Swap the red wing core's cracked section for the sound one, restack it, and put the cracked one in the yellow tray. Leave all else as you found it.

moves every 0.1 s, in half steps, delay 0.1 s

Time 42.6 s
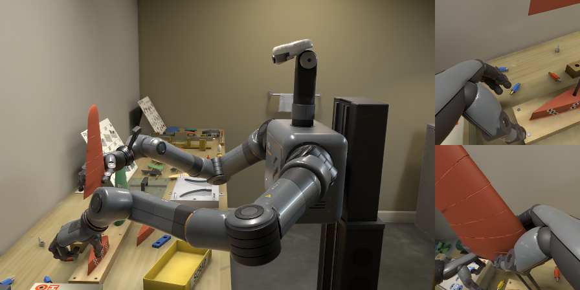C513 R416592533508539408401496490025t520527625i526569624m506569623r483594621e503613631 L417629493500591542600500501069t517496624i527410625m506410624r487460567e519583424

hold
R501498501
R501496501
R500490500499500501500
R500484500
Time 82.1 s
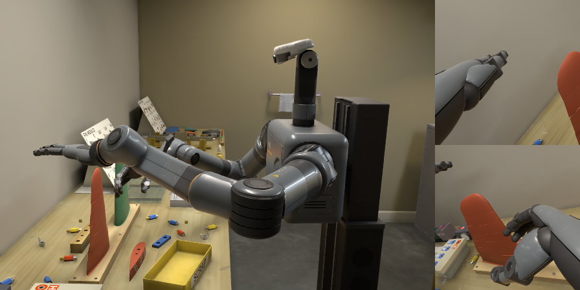C513 R437607551497558419400500504056t517510624i527583625m506583625r483596621e524617646 L411584497455586522577550461028t558397574i533357597m506347601r478356597e521569421

R516538460537496491500r500496500 L500500486
R518536461537496491500r500496500
R518538461537496491500r500496500
R516540460537496491500r500495500
R513542463537494491500r500495500e440478462
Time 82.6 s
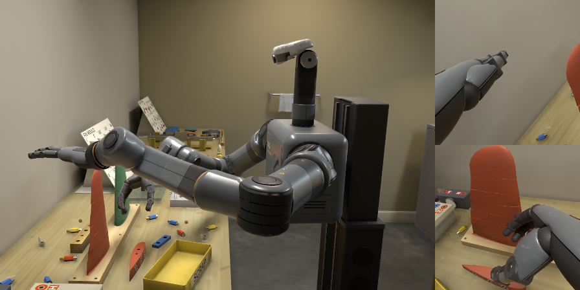C513 R442618541506582443400508501056t517510624i527583625m506583625r484589621e509612638 L410584494455587522577550461028t558397574i533357597m506347601r478356597e522568420

R509544467537494491500r500496500
R505548472537496491500r500496500
R501550476537496491500
R497548483535496492500
R496542490528496494500
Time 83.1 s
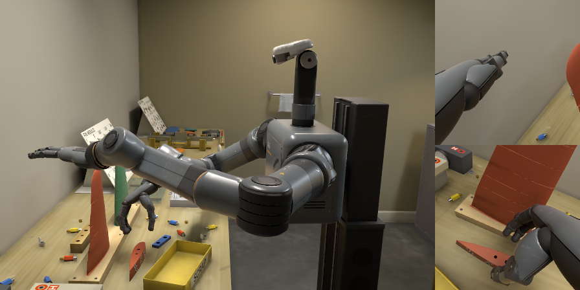C513 R444632534515595474401516501056t517510624i527583625m506583625r484583621e495608626 L410584494455587522577550461028t558397574i533357597m506347601r478356597e522568420

R494530494520498497500
R496518499513498498500
hold
hold
R500500500
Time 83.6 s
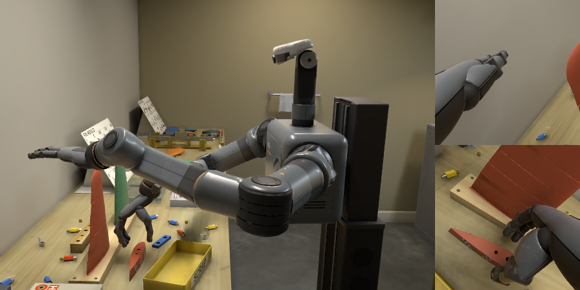C513 R443638533518598488402518502056t517510624i527583625m506583625r484583621e493607622 L410584494455587522577550461028t558397574i533357597m506347601r478356597e522568420

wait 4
R500500500
hold
hold
R499508499
R499518499500498500500
R499530499500496497500
R499538499
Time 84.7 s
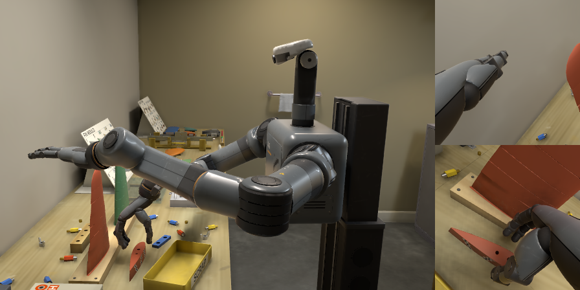C513 R443640533518598488402519501056t517510624i527583625m506583625r484583621e493608622 L410584494455587522577550461028t558397574i533357597m506347601r478356597e522568420

R500534500500498500500
R500524500
R500510500
hold
hold
